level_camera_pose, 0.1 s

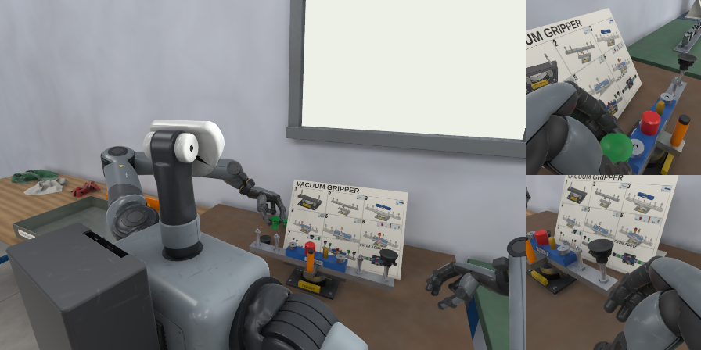R 410 486 550, -61 79 7, 11 -1 99, 33, tips 16 22 123, 26 71 125, 6 71 124, -13 40 66. L 35 450 873, 24 80 -54, -91 0 -41, 23, tips 16 -26 123, 25 -67 125, 6 -65 124, -14 -43 56. Base. Camera 648, 0 31 95, 100 1 0
R603622388439579507511499599033t500500500i500500500m500500500r500500500 L509612468524580446409500459023t500500500i500500500m500500500r500500500 B500500500

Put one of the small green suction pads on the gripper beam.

R602621388439579507511499599033 L510615468525580446409501459008t504468488i499518494m500514494r500501500
